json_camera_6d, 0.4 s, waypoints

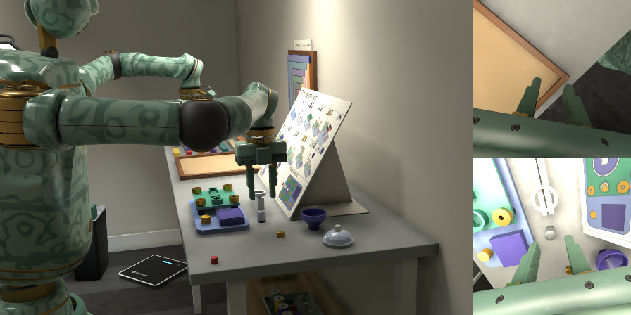R 59 81 1177, 5 98 22, 99 -8 14, 37. L -130 -59 1560, 6 97 22, -79 18 -58, 34. Base. Camera 414, -5 -97 -22
{"right": {"position": [0.059, 0.081, 1.177], "rotation": [-0.159, -0.205, 0.966, 0.986, -0.082, 0.144], "gripper": 0.037}, "left": {"position": [-0.130, -0.059, 1.560], "rotation": [0.604, 0.143, -0.784, -0.794, 0.184, -0.579], "gripper": 0.034}, "base": [0.000, 0.000, 0.000]}

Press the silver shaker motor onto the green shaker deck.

{"right": {"position": [0.057, 0.086, 1.178], "rotation": [-0.159, -0.205, 0.966, 0.986, -0.082, 0.145], "gripper": 0.035}, "left": {"position": [-0.130, -0.059, 1.560], "rotation": [0.604, 0.143, -0.784, -0.794, 0.184, -0.579], "gripper": 0.034}, "base": [0.000, 0.000, 0.000]}
